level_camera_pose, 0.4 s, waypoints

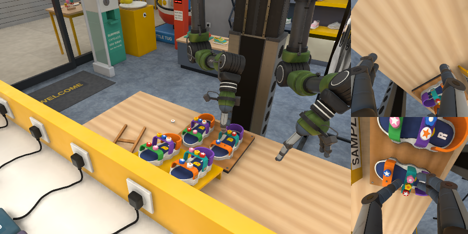R 168 593 780, 1 100 1, 27 -1 96, 30, tips 0 -24 145, 12 23 146, -12 23 147. L 373 556 580, 0 100 0, -99 0 -14, 126, tips 0 75 146, 12 -74 146, -12 -74 146. Base. Camera 691, -2 57 82, 100 3 0
R542648445501600501527499596030t500500500i500500500m500500500 L593639395500600500401500486126t500500500i500500500m500500500 B500500500

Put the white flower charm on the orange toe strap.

R512645468500600501544499590031i500501500m500501500
